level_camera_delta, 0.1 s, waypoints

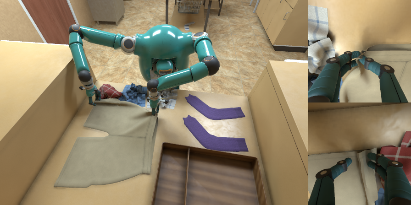R -451 843 732, -4 100 1, 22 0 98, 37, tips 0 -28 145, 12 27 147, -12 26 147. L -31 824 608, 0 100 0, -22 0 -98, 0, tips 0 7 142, 12 -6 144, -12 -7 145. Base. Camera 878, -4 77 64, 100 5 0

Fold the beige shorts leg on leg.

R501496508500500500502t500499500i500501500m500501500 L500500500500501500500t500485492i500512494m500513494 B500500500
